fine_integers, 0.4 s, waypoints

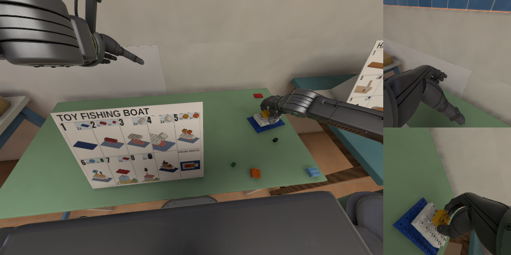R 471 -390 86, 8 -37 -93, 97 23 0, 26, tips 13 20 104, 20 58 105, 6 58 105, -9 36 47, -18 35 42. L 477 125 364, 53 -51 -67, -69 -73 1, 81, tips 13 10 103, 18 -89 104, 3 -89 105, -11 -90 102, -24 -88 86. Base. Camera 122 -7 535, 56 -5 -83, -10 -100 0
47149,-38998,8560,17497,22084,-3486,2561,1326,1974,10436,2022,5804,10525,559,5787,10498,-854,3579,4715,-1829,3480,4248,47707,12493,36355,24396,-9620,10741,8060,1263,1030,10331,1774,-8900,10427,334,-8949,10526,-1055,-9012,10209,-2366,-8787,8574,0,0,0

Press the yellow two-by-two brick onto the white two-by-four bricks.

47327,-39281,7008,17420,22227,-3545,1100,1629,5002,9231,1756,4179,10027,430,4233,9830,-882,3515,4704,-1798,3482,4238,47707,12493,36358,24388,-9613,10751,8060,1263,1030,10331,1774,-8900,10427,334,-8949,10526,-1055,-9012,10209,-2366,-8787,8574,3,-7,0
